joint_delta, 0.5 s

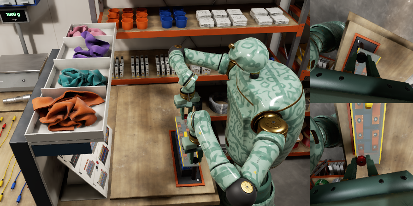R joints 106 24 -84 122 -119 116 140, 362 -52 147, 0 0 -100, 98 18 0, 25. L joints 94 58 -69 135 146 -130 -135, 362 227 147, 0 0 -100, 98 18 0, 25. Torso joints 275. Base. Camera 558 1042 1077, -3 -79 -61, -100 6 -2

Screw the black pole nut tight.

R500500501499500501504520 L503500500500505498497520 B500500500
